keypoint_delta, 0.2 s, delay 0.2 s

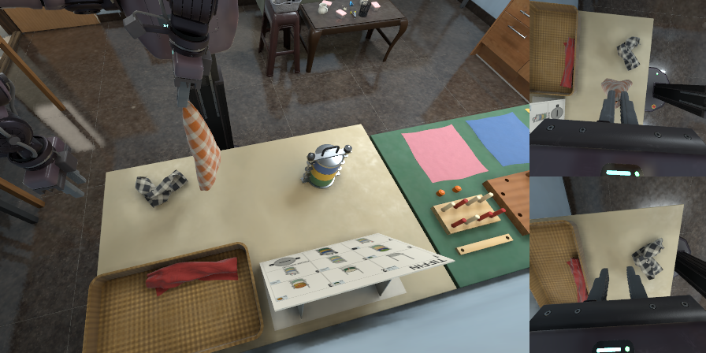R -450 540 288, 0 100 0, -24 0 97, 28. L -179 389 426, -33 94 -8, -24 0 97, 8. Base. Camera 844, 1 86 51, 100 -1 0

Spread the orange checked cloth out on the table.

R500500500 L500500500501500495499500504 B500500500
